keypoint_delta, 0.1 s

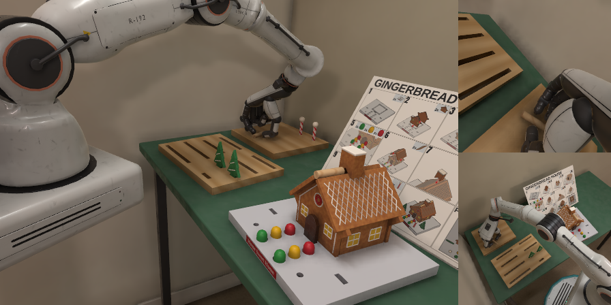R 111 381 1104, 1 100 0, -74 0 67, 12, tips 24 43 155, 25 91 157, 9 62 105, -14 57 94, -30 55 85. Base. Camera 1181, 1 37 93, 100 -3 0

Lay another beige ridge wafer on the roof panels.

R500501501502500496496500502t500500500i500500500m500500500r500500500l501500499
